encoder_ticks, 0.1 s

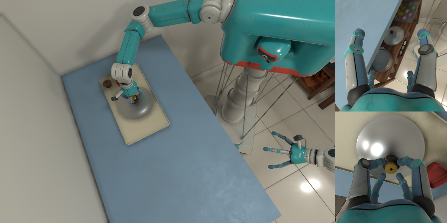R joints -4 73 2 97 72 -90 165, 327 -587 75, -1 -1 -100, -94 -34 1, 39, tips 0 -26 123, 26 0 123, 0 26 123, -27 0 123. L joints 37 36 -41 87 -82 68 -136, 438 95 67, -14 -78 -61, -95 -7 31, 126, tips 0 73 123, 73 0 123, 0 -73 123, -73 0 123. Torso joints 476. Base. Camera 749 -242 965, -39 -16 -91, -25 97 -6
2007,2879,2067,3148,2871,1027,3928,39,0,-26,123,26,0,123,0,26,123,-27,0,123,2471,2463,1585,3035,1120,2827,503,126,0,73,123,73,0,123,0,-73,123,-73,0,123,476,0,0,2048

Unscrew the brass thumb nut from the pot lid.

2007,2879,2066,3148,2871,1027,3925,34,0,-22,123,22,0,123,0,22,123,-23,0,123,2471,2463,1585,3035,1120,2827,503,126,0,73,123,73,0,123,0,-73,123,-73,0,123,476,0,0,2048
